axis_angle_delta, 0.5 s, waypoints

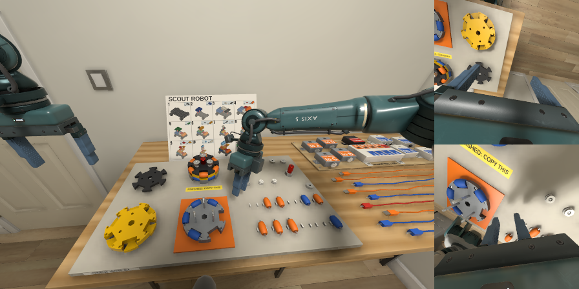R 414 -95 79, -22 17 -96, 67 -69 -27, 32. L 402 322 222, 0 0 -100, 0 100 0, 110. Base. Head -4 32. Camera 119 -6 426, 84 -6 -53, -7 -100 0

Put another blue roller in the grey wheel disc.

right position: -1.4 -16.1 -0.9; rotation: -0.29 -0.18 -0.94 35.4
left position: 0.0 0.0 0.0
base: 0.0 0.0 0.0
head: 0.1 0.2
